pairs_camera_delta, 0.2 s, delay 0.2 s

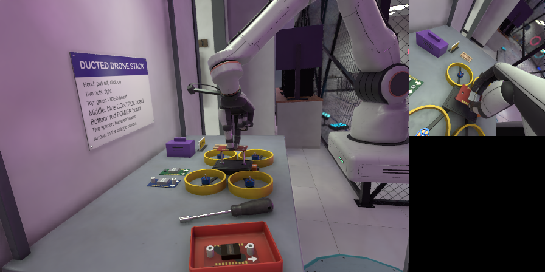R 99 23 857, 8 96 25, 31 -27 91, 28, tips 21 42 177, 34 90 178, 9 92 178, -14 61 79, -31 59 72. Base. Camera 1215, -8 -97 -25

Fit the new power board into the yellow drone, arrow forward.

position x=+0 y=+6 z=+1 rotation rx=+0.1 ry=+0.0 rz=+0.1 grip=-15 thumb thumb_x=+2 thumb_y=+15 thumb_z=-4 index index_x=-1 index_y=-7 index_z=-2 middle middle_x=+0 middle_y=-5 middle_z=-2 ring ring_x=+0 ring_y=+0 ring_z=+0 little little_x=+1 little_y=+0 little_z=+0 | base forward=+0 left=+0 turn_left=+0.0
